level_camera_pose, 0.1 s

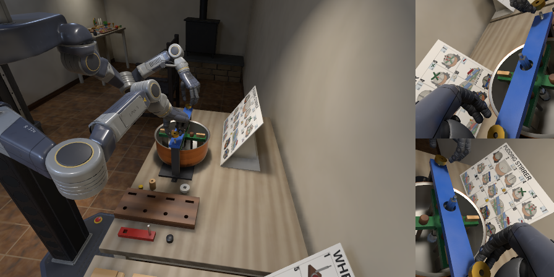R -96 466 688, -3 100 5, 76 -1 65, 24, tips 15 24 124, 24 63 126, 6 63 125, -10 43 56, -22 42 51. L -67 466 988, 0 100 0, -70 0 72, 44, tips 15 -17 124, 23 -76 126, 6 -77 126, -10 -40 66, -21 -39 60. Base. Camera 696, 4 57 82, 100 -7 0
R476616422497600505576499565024t500500500i500500500m500500500r500500500l500500500 L483617497500600500430500572044t500500500i500500500m500500500r500500500l500500500 B500500500

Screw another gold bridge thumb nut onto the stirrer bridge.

R476619422497600504576499565009t501512497i499491497m500496499 Lt500501500r500500499
